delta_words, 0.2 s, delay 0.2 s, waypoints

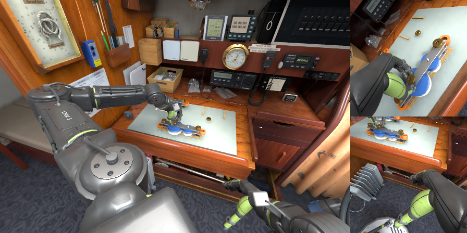R 155 464 166, -51 86 5, 29 12 95, 96, tips 15 -12 123, 21 106 124, 4 106 125, -13 107 122, -28 104 102. L -2 457 531, -1 100 -1, -67 -1 -74, 17, tips 16 -31 124, 24 -63 125, 6 -63 124, -10 -41 57, -21 -41 52. Base. Head 59 38. Camera 528, 0 62 78, 100 0 0

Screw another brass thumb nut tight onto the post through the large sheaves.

R right 1 cw 1 L right 0 cw 30 tipright 1 close 14t501485495i499507498m500504498r499499499l500499499 B500500500
